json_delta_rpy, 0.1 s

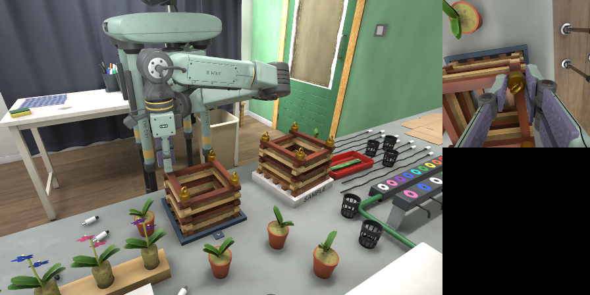R 538 -166 140, 0 0 -100, -99 16 0, 22. Base. Camera 1097 -297 471, -79 41 -46, 47 88 -1

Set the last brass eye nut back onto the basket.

{"arm": {"rotation": {"roll": 0.0, "pitch": 0.0, "yaw": -12.6}, "grip": 0.13}}
